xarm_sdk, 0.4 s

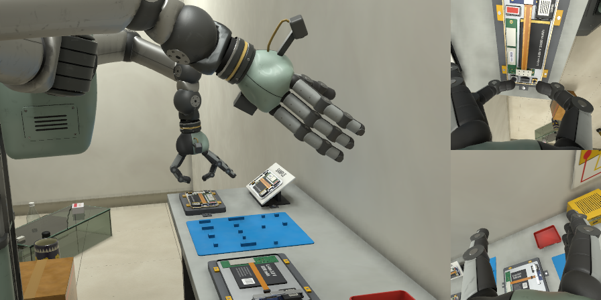R 441 -485 1189, 86 -9 -50, -29 -90 -33, 126, tips 0 -75 145, 23 74 147, 0 74 147, -23 74 147. L 411 286 905, 6 2 -100, -99 10 -6, 31, tips 0 25 129, 23 -103 129, 0 -24 131, -23 -103 129. Base. Camera 82 -1180 1298, 27 94 -20, 96 -28 -4
right.set_servo_cartesian([441.1, -485.2, 1188.6, -147.0, -53.3, -45.1])
right.set_gripper_position(850)
right.move_thumb(0.0, -75.3, 145.1)
right.move_index(23.0, 73.6, 146.7)
right.move_middle(0.0, 73.6, 146.7)
right.move_ring(-23.0, 73.6, 146.7)
left.set_servo_cartesian([410.6, 286.2, 905.5, -176.4, 1.3, -95.7])
left.set_gripper_position(211)
left.move_thumb(0.0, 24.9, 129.1)
left.move_index(23.0, -102.6, 129.2)
left.move_middle(0.0, -24.1, 130.8)
left.move_ring(-23.0, -102.5, 129.0)
base.move(0.0, 0.0, 0.0)

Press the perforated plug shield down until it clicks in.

right.set_servo_cartesian([440.0, -485.0, 1189.1, -147.0, -53.3, -45.2])
left.set_servo_cartesian([385.5, 282.6, 955.6, -164.8, 4.2, -95.2])
left.set_gripper_position(296)
left.move_thumb(0.0, 31.7, 129.7)
left.move_index(23.0, -102.2, 128.9)
left.move_middle(0.0, -29.6, 130.7)
left.move_ring(-23.0, -102.0, 129.6)
base.move(0.0, 0.1, 0.0)
